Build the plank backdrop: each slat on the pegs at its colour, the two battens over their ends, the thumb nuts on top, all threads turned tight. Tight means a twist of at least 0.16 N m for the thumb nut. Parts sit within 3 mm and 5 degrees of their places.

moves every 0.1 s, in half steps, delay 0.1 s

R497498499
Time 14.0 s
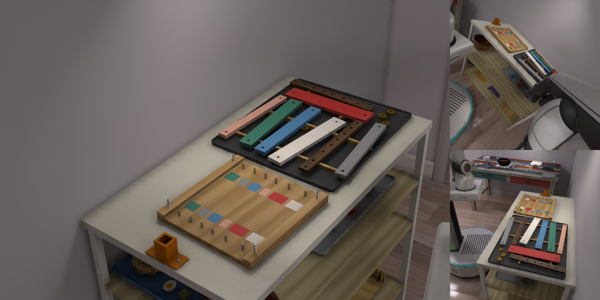C534 R710720604500600500406500535136t521485675i530648677m506649678r482650673l460647646e661628538

hold
Ri501500500m501500500r500485502l500497502
Ri503500500m502500500r501441491l502469509
Rm503500500r502417458l509424494
Ri502501500r503433425l510416454
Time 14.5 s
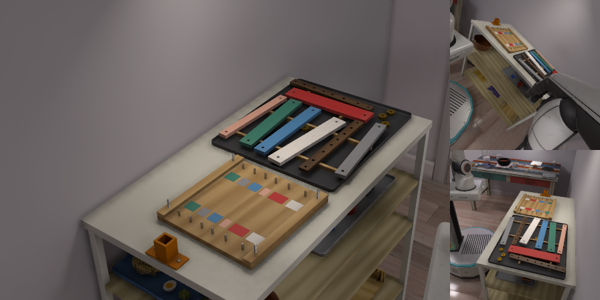C534 R710720604500600500406500535136t521485675i532648677m507649678r483604669l462623654e662628539

Rr502472437l506449436
Rr501496469l501488453
Rr501500493l500502480
Rr500500497
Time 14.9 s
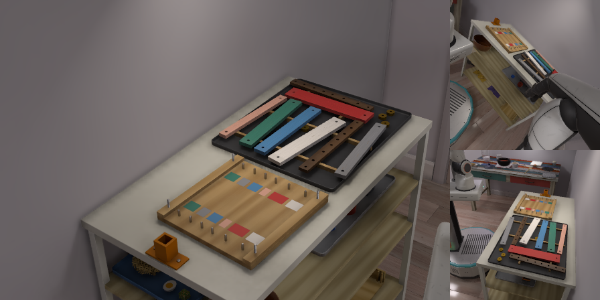C534 R710720604500600500406500535136t521484675i533648677m509649678r485557596l469554590e662628538

Rr500500498l501500497 B501496500
Rl501500498 B503485500
B506470499
B509457499
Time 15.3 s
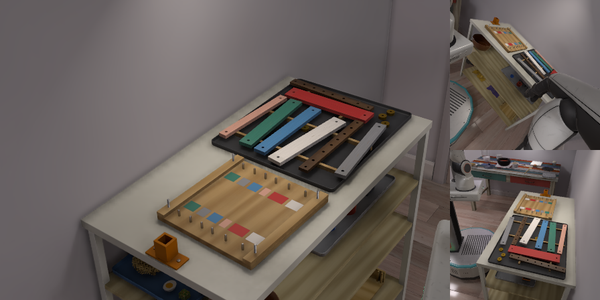C534 R710720608500600501406500535136t521484675i533648677m509649678r486557594l470555585e662628541

B511448499
B512445499
B511446499
B510452499
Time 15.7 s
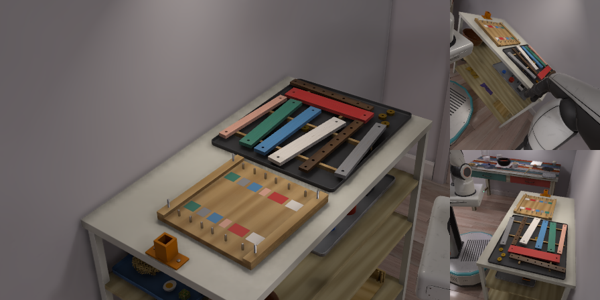C534 R715720635500600500407500536136t521484675i533648677m509649678r486557594l470555585e667628569

B508463500
B505476500
B502491500
hold
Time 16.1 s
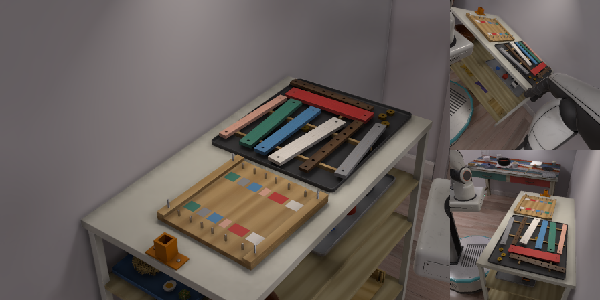C534 R717720646500600500407500536136t521484675i533648677m509649678r486557594l470555585e668628580

hold
hold
hold
hold
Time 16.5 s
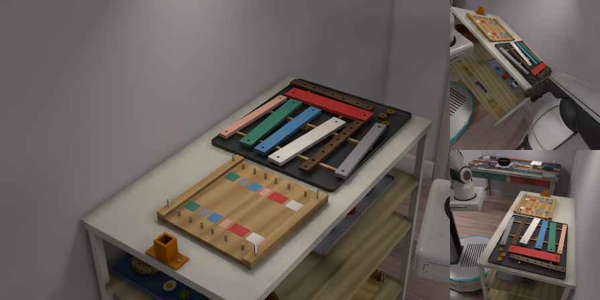C534 R717720646500600500407500536136t521484675i533648677m509649678r486557594l470555585e668628580

hold
hold
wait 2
Re497510499
R497496499e497518497
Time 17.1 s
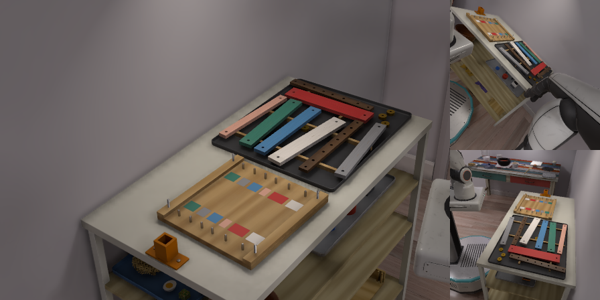C534 R717720646500600500407500536136t521484675i533648677m509649678r486557594l470555585e668628580

R497496499e497522497
Re497522497
Re497528497
Re495532498
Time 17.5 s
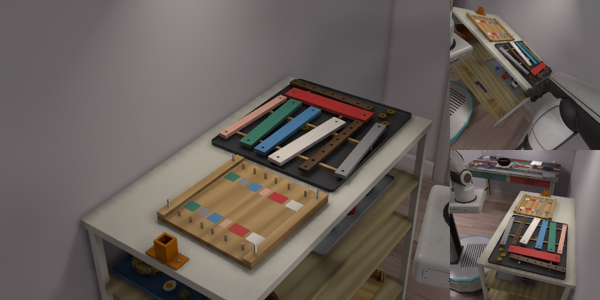C534 R717720646500600500407500536136t521484675i533648677m509649678r486557594l470555585e667633579

Re495534498
Re495536498
Re497538497
Re497538497
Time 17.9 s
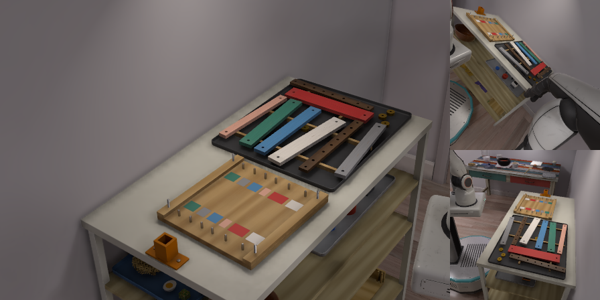C534 R717720646500600500407500536136t521484675i533648677m509649678r486557594l470555585e666640579

Re497538499
Re497538499
Re497538499
Re500538500
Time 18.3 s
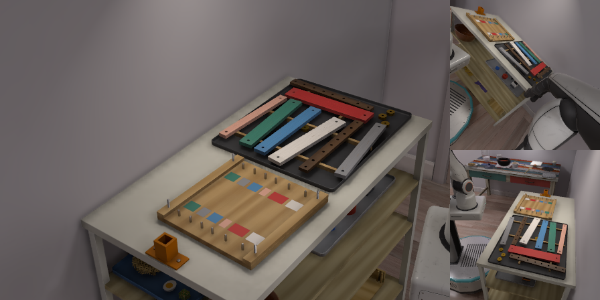C534 R717720646500600500407500536136t521484675i533648677m509649678r486557594l470555585e666648578

R496500500e500540500
Re500540500
Re501542502
Re503536501
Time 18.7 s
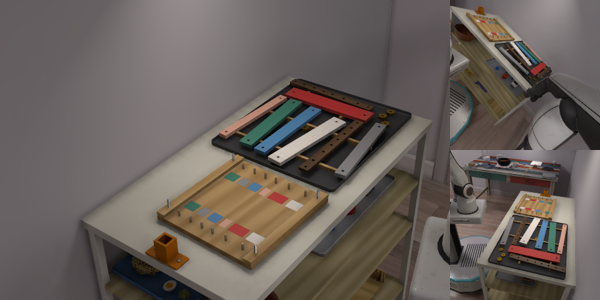C534 R717720646500600500407500536136t521484675i533648677m509649678r486557594l470555585e665657578

Re503526501
R497500499e503518501
R497502499e501514502
Re501508502
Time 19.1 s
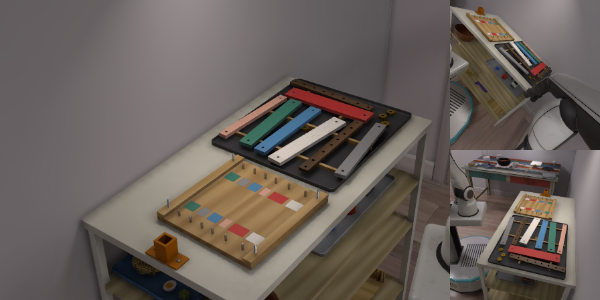C534 R717720646500600500407500536136t521484675i533648677m509649678r486557594l470555585e666663578

hold
hold
R476504504500502500500t500501500i501499500m500499500
R449510508500504500500t500506502i501493501m500493500
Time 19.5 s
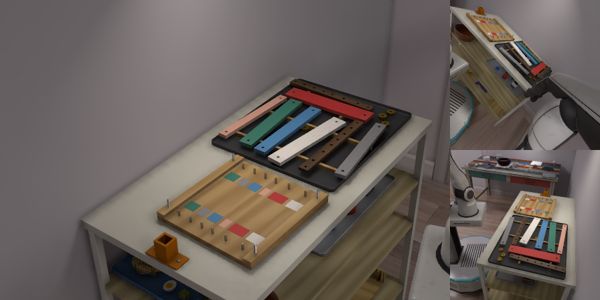C534 R717720646500600500407500536136t521484675i533647677m509649678r486557594l470555585e666664578

R423514512500506500500t500511501i500489500m500488500
R408518514500506500500t500515501m500488500
R398520516502506499500t500511500i500497498m500488500
R395520517503508501500t500510500i500494499m500488500
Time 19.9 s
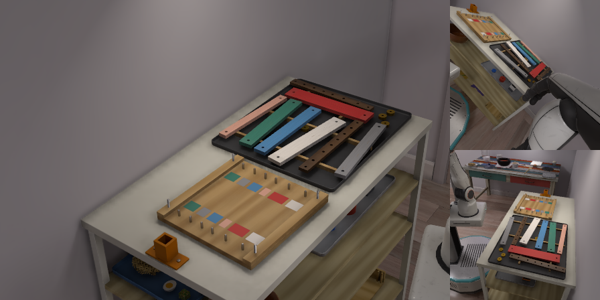C534 R699724649500600499408501540115t522499677i533635678m509636678r486557594l470555585e656661573

R395518517503508501500t500511500i500489500m500488500
R395520517503508501500t500511500i500489500m500488500
R395520517503508501500t500510500i500488500m500488500
R393520518503508503500t500510500i500489500m500488500
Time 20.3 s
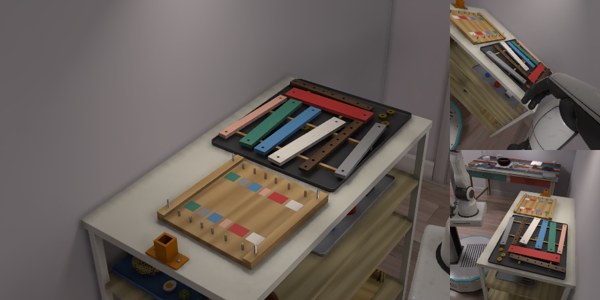C534 R676729653501600499411501546088t521512677i533623678m509620678r486557594l470555585e643658564

R395520517503508503500t500509500i500489500m500488500
R395522517503508503500t500509500i500489500m500495500
R395520517503508503500t500508500i500495500m500496500
R396520516503506503500t500502500i500496500
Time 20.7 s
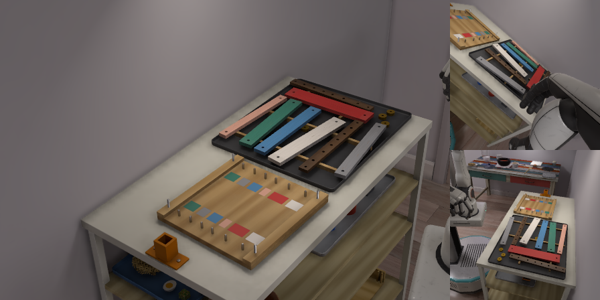C534 R653734657500600499414501551063t521523677i533608678m509608678r486557594l470555585e637658555

R397520518503506501500t500499500i500499500m500499500
R395520519503508503500t500505499i500495499m500497499r500500499l500501498
R395520517503508503500t500502500i500499500m501500500r500501500l500500499
R396520516503508503500t500505500i500498500m500498500r500500499
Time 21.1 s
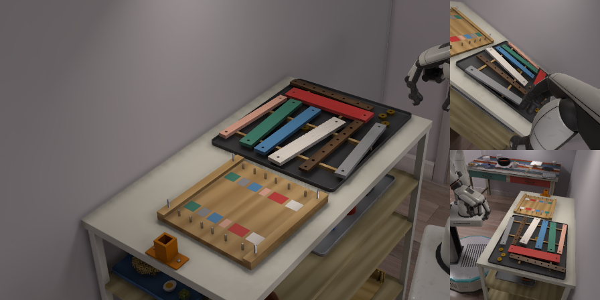C534 R630739661500600499417501556056t522527676i533604678m509605677r486557593l470556584e636658549

R397520518503508503500t500499500i500502500m500501500r500500501
R395520519503508503500m500501500
R397522518503508503500
R395522519503508503500
